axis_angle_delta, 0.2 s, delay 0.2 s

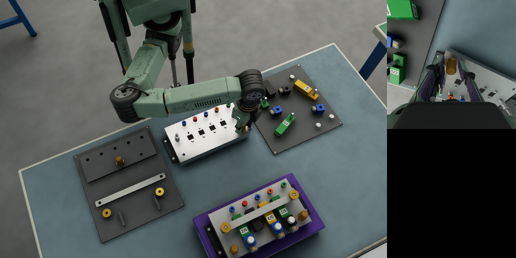R 640 110 66, 0 0 -100, 43 -90 0, 31. Base. Camera 1079 -246 1149, -41 17 -90, 41 91 -2

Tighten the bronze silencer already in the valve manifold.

position: 0.0 0.1 0.0; rotation: 0.01 0.00 1.00 31.1; gripper: 0.0
base: 0.0 0.0 0.0
